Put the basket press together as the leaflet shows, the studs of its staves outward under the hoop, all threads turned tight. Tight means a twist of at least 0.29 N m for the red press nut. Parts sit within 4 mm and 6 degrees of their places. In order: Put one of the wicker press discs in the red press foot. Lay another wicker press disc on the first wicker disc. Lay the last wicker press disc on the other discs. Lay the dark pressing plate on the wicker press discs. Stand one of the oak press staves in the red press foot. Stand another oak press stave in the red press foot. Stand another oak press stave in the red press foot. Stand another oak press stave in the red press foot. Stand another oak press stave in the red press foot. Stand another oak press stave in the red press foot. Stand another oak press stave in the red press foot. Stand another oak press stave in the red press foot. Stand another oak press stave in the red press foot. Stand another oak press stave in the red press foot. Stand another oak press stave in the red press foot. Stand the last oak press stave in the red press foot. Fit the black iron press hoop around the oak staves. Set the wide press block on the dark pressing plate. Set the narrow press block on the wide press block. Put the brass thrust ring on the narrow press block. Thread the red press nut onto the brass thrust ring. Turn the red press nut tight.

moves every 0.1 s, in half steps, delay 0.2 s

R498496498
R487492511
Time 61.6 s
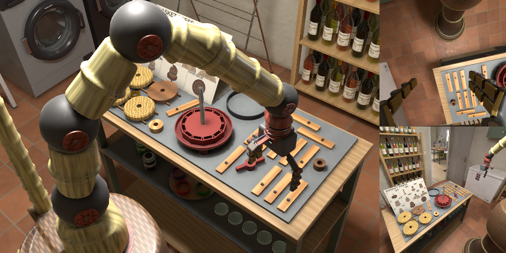C544 R541748456500600500438500579132e469608426

R469486532500498500500
R447492562502494498500
R427504586502490498500
R412520599504486500500
R409530605504484500500
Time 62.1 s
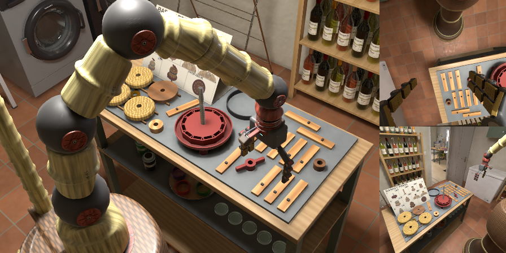C544 R532747467501600501435500576132e464607430

R409534603506482500500
R411536603506480498500
R411536601508478499500
R411536601508476501500
R411536603508476501500
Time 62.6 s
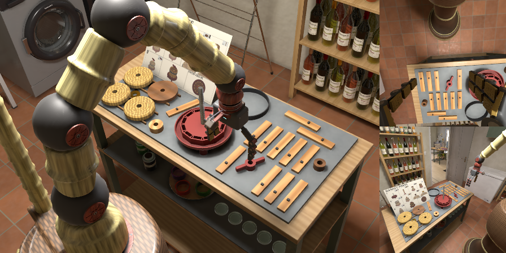C544 R509756494502600504424499565132e458609442

R411538603508476501500
R411538603510474501500
R411536601510472501500
R413534601510472499500
R411534601510472499500
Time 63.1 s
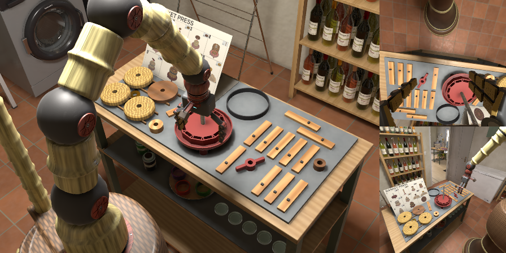C544 R487766520501600509412497547132e453615458

R411534603510470499500
R411534603510470501500
R411534603510470501500
R411534603510472501500
R411534603510472499500
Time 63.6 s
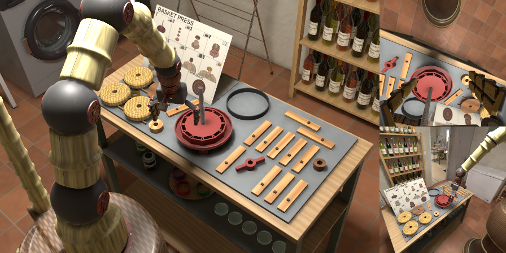C544 R464776547500599515403496523132e445625474

R411534603508472499500
R411532603508472499500
R411532605508472501500
R411532605510474501500
R411532603510476501500
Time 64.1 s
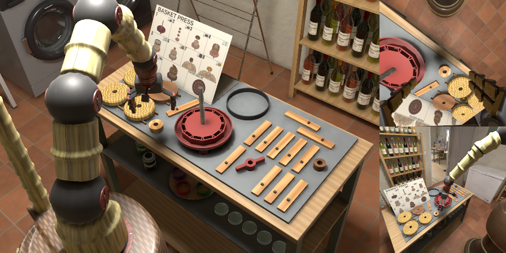C544 R442785573497598520400497499132e435638490

R411532601508476499500
R411532603508478499500
R413536603508480499500
R413536603508482501500
R418538598506482500500
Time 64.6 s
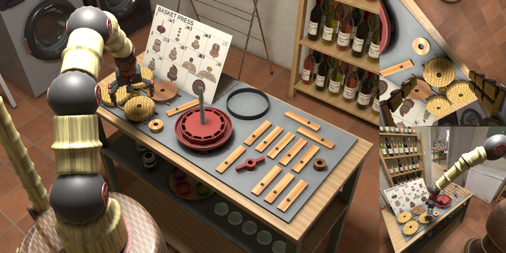C544 R419794600494597524402499480132e424656504

R422538592506484500500
R436538575506490500500
R451534556506494500500
R469524534
R487514517
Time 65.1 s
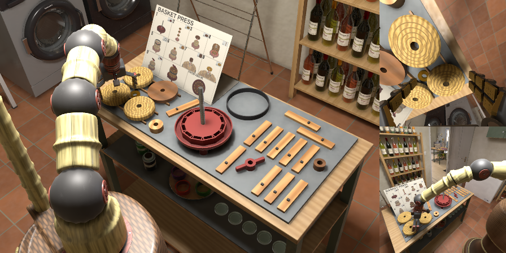C544 R401804621491596525405500469132e415680515

R498504506
hold
hold
R500496496500500500500
hold
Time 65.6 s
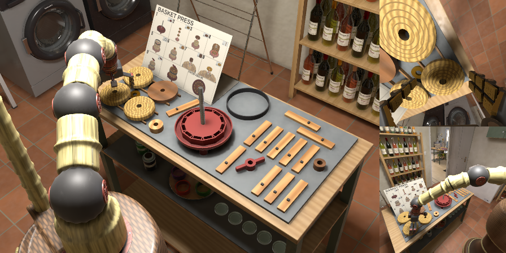C544 R399807624491596526405500468132e414685516

hold
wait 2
R500494494
R500492494
R500492494
hold
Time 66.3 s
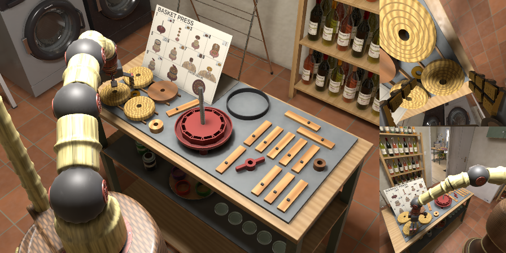C544 R399807624491596526405500468132e414684516

hold
R498494496
hold
hold
hold
R500496496
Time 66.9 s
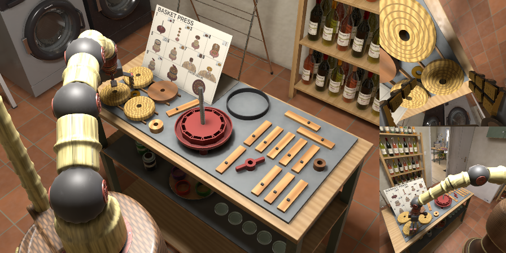C544 R399806624491596526405500468132e414684515

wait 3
R500516494
R501538490
R503544490
R500526496502500500486
R500508498
hold
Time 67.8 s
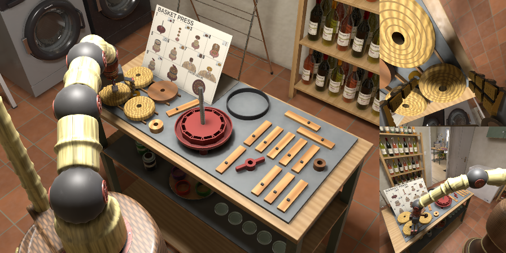C544 R399814623491596526405500469132e414689516

R500496494500500500500
hold
hold
hold
hold
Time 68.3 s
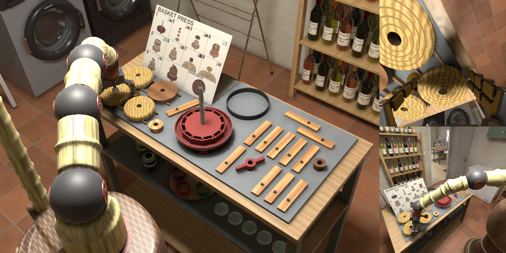C544 R399815623491596526405500468128e414690516

hold
R500468496
R505436492
R530408478
R562404453
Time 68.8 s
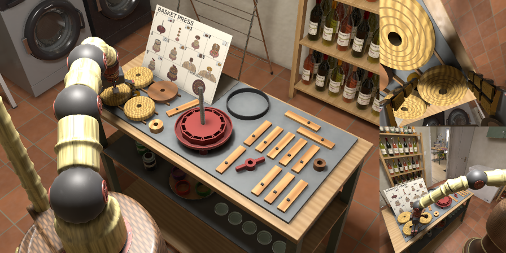C544 R399812623491596526405500468128e414685515

R587410437
R596414432
R598420430
R596420432
R596418432
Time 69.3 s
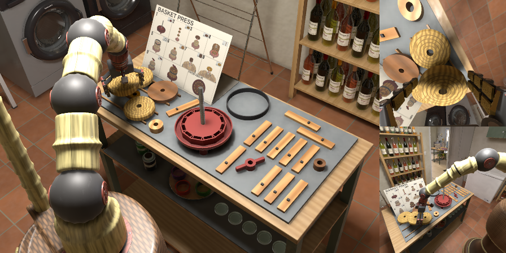C544 R417791611491596527405500469128e425658506

R596416432
R596416430
R596418430
R598420430
R600424430
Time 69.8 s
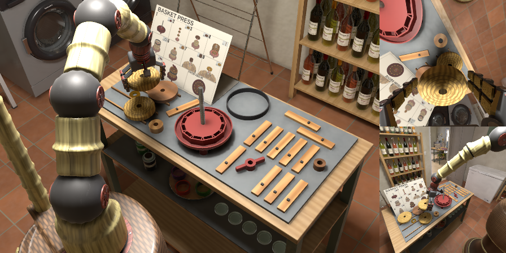C544 R442771594491596527405500468128e437637491

R602428428
R604434426
R608442425
R611450423
R606466424
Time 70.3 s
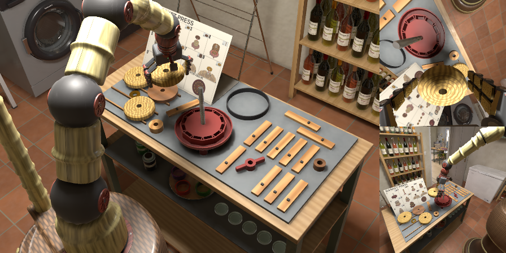C544 R467754576491596527405500468128e448624475

R596480432
R573502446
R549514464
R524520480
R509512493
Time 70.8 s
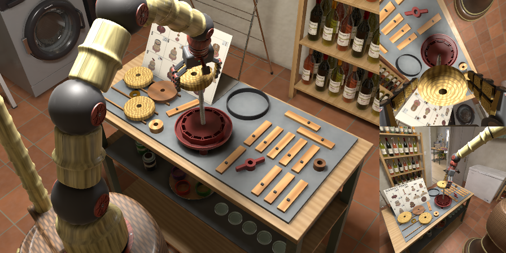C544 R491750561491596527405500468128e456622467

R500504496
hold
hold
hold
hold
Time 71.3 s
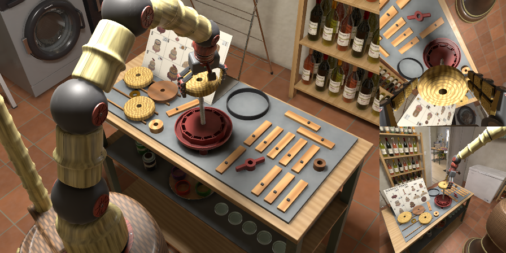C544 R493753559491596526405500469128e457623468

hold
hold
hold
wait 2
R500500498
R502504500
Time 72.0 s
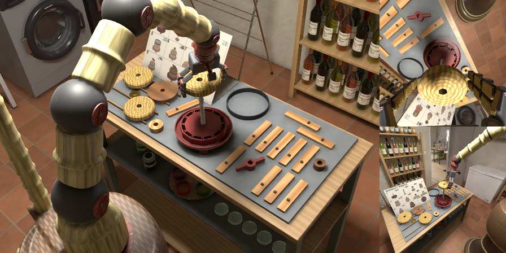C544 R493753559491596526405500469128e457623468

R502508500
R500508498502500500500
R498508496
R498506496
R500506496
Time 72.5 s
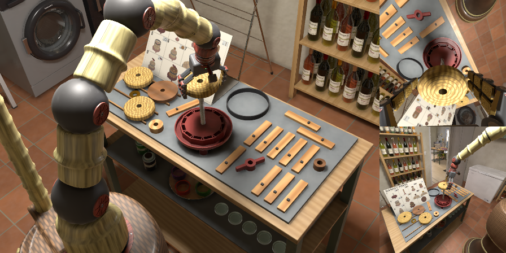C544 R493756560491596527405500468128e458624469

R500508496
hold
hold
hold
hold
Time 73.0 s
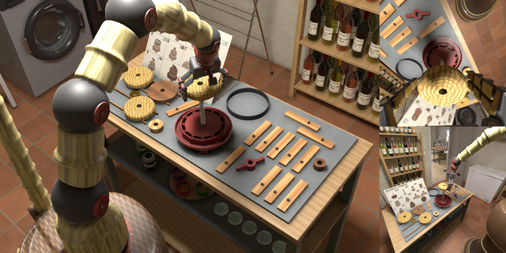C544 R493758560491596527405500469128e459625470

hold
hold
R498498498
hold
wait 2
R498524496
